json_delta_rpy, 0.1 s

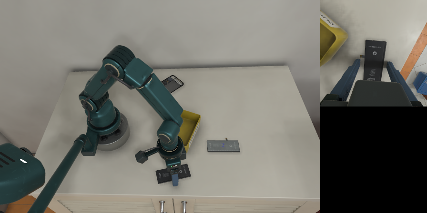R 232 -153 13, 0 0 -100, 24 -97 0, 61. Camera 267 -475 732, -9 63 -77, 100 5 -8

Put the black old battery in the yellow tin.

{"arm": {"grip": 0.49}}
